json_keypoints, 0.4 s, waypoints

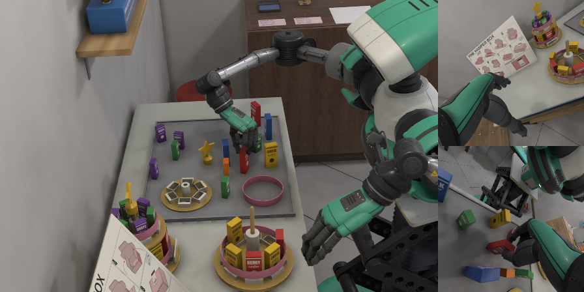R 430 -206 84, 10 18 -98, -89 46 0, 6, tips 19 32 125, 18 62 125, 7 44 74, -10 40 66, -21 39 59. L 351 382 260, 0 0 -100, -100 0 0, 96, tips 15 12 123, 21 -106 124, 4 -106 125, -13 -107 122, -28 -104 102. Base. Camera 632 1090 1009, -8 -82 -57, -99 14 -6
{"right": {"points": [418.7, -227.8, 201.5, 441.5, -211.5, 84.1, 418.8, -199.8, 84.1], "thumb": [18.9, 32.2, 125.0], "index": [18.0, 61.7, 124.9], "middle": [6.6, 43.8, 73.7], "ring": [-9.8, 40.2, 65.7], "little": [-21.1, 38.7, 59.2]}, "left": {"points": [351.9, 381.8, 380.0, 293.3, 382.3, 260.3, 409.3, 382.3, 259.8], "thumb": [15.1, 12.0, 123.1], "index": [21.1, -105.7, 124.2], "middle": [4.0, -106.2, 125.3], "ring": [-12.5, -106.9, 121.5], "little": [-28.1, -104.4, 102.2]}, "base": [0.0, 0.0, 0.000]}

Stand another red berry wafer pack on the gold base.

{"right": {"points": [419.5, -198.3, 241.3, 441.7, -183.4, 123.9, 425.2, -172.1, 123.9], "thumb": [19.5, 35.6, 124.2], "index": [18.0, 57.8, 123.8], "little": [-20.8, 38.6, 59.2]}, "left": {"points": [351.9, 381.7, 380.1, 293.3, 382.1, 260.3, 409.3, 382.1, 259.8]}, "base": [0.1, 0.1, 0.000]}
